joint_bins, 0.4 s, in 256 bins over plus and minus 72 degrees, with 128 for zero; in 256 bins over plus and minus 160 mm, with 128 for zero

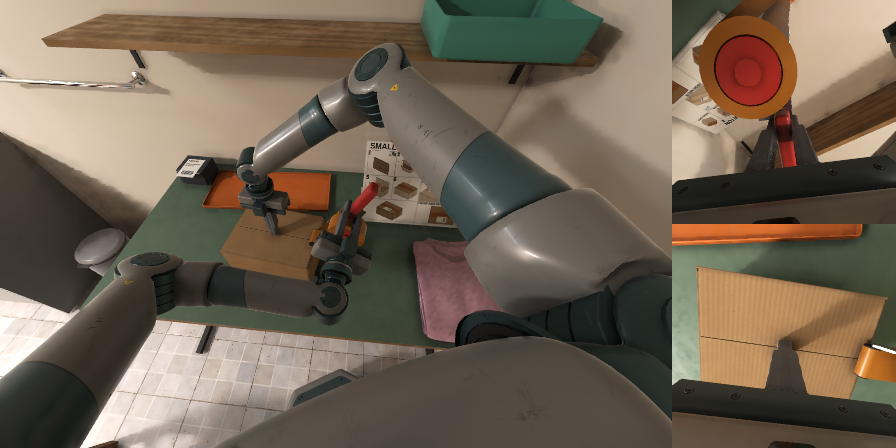R joints 95 7 -127 82 102 -54 -76, 634 -21 927, 0 0 -100, -57 -82 0, 0. L joints 59 1 -111 114 142 85 -111, 504 -231 1082, 82 -58 1, 52 74 44, 22. Torso joints 845. Base. Head -22 52. Camera 126 -29 1563, 57 -23 -79, -37 -93 0

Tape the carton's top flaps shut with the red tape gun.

128 130 130 126 129 126 124 0 129 133 129 130 127 124 131 0 128 128 128 128 128 128
